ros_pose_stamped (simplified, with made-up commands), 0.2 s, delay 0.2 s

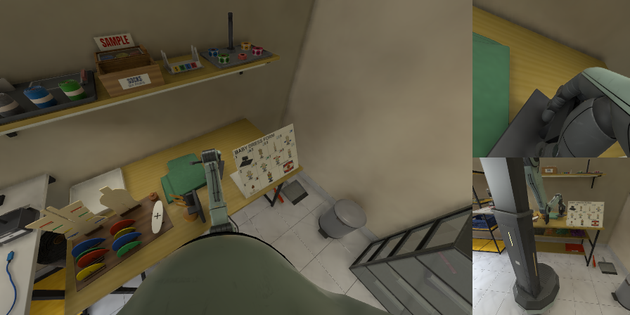R 720 24 898, -1 1 -100, 99 -16 -1, 36, tips 19 29 148, 30 79 149, 8 91 149, -13 51 67. Base. Head -10 49. Camera 112 -13 1678, 64 -11 -76, -17 -99 0
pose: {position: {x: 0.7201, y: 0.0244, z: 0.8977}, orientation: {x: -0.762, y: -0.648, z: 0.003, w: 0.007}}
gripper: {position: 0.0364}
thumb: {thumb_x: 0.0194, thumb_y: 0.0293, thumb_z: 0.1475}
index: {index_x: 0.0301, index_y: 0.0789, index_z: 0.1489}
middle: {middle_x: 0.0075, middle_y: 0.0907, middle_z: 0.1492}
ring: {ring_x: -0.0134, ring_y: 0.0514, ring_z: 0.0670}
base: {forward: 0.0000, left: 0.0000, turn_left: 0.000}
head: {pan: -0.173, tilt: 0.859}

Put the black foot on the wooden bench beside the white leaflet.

pose: {position: {x: 0.7066, y: 0.0229, z: 0.9041}, orientation: {x: -0.747, y: -0.664, z: 0.002, w: 0.007}}
gripper: {position: 0.0210}
thumb: {thumb_x: 0.0186, thumb_y: 0.0561, thumb_z: 0.1396}
index: {index_x: 0.0298, index_y: 0.0783, index_z: 0.1488}
middle: {middle_x: 0.0075, middle_y: 0.0668, middle_z: 0.1422}
ring: {ring_x: -0.0133, ring_y: 0.0514, ring_z: 0.0669}
base: {forward: 0.0001, left: 0.0000, turn_left: 0.000}
